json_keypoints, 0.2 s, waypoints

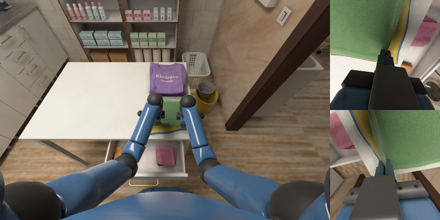R 520 -113 842, 0 0 -100, 100 -7 0, 8. L 528 46 850, 0 0 -100, -100 0 0, 5. Base. Head 0 55. Camera 103 0 1598, 57 0 -82, 0 -100 0
{"right": {"points": [520.8, -112.3, 962.2, 506.2, -111.6, 842.2, 534.5, -113.5, 842.1]}, "left": {"points": [527.6, 45.9, 969.6, 515.5, 45.6, 849.5, 540.1, 45.7, 849.6]}, "base": [0.0, 0.0, 0.000], "head": [-0.002, 0.960]}

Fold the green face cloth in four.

{"right": {"points": [517.8, -112.2, 957.8, 495.8, -111.1, 837.9, 539.2, -114.0, 837.8]}, "left": {"points": [527.5, 45.8, 969.6, 517.7, 45.8, 849.5, 537.7, 45.8, 849.6]}}
